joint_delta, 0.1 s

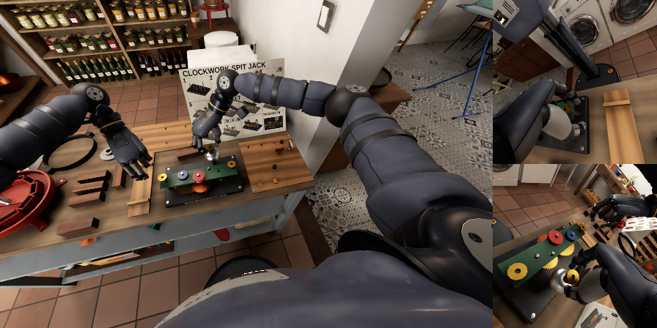R joints 81 24 -87 76 114 -67 -61, 538 -12 943, 0 0 -100, -28 96 0, 31, tips 15 24 125, 24 70 126, 6 70 125, -10 40 66, -21 39 60. L joints 79 38 -81 75 114 -108 -117, 495 218 952, 0 -1 -100, 93 37 -1, 34, tips 15 -22 124, 23 -71 126, 6 -71 125, -10 -40 66, -22 -40 59. Torso joints 702. Base. Camera 120 -21 1403, 55 -16 -82, -28 -96 0

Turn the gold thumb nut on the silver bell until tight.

R494403526342537301217490t500506500i500494500m500495500l500500500 L500500500500500500500501t500500500i500499500m500500500r500500500l501500500 B500500500
